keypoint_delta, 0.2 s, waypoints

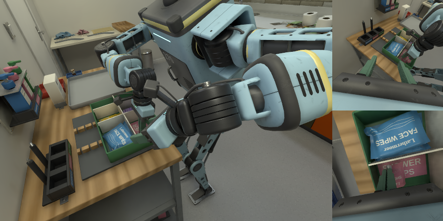R -137 464 522, -17 98 -9, -47 0 88, 2. L -79 295 328, -67 58 46, 56 -1 83, 59. Base. Camera 1352, -5 59 81, 100 9 0

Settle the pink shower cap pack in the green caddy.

R506511488499500503503500495 L500500500 B500500500
